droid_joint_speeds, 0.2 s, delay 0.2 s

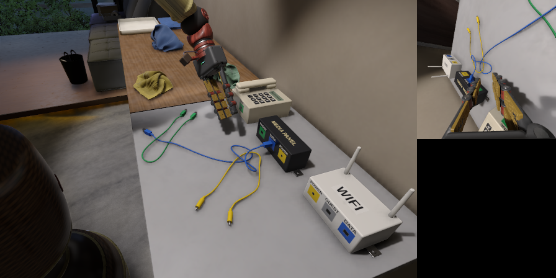R joints 4 31 32 70 -50 64 23, 663 -230 803, -12 -69 -72, -11 73 -68, 30. Torso joints 69. Camera 227 -643 1175, 51 58 -63, 76 -65 1

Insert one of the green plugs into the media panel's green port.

[0.12, -0.25, -0.04, 0.24, 0.70, -0.37, -0.74, 0.77, 0.000]
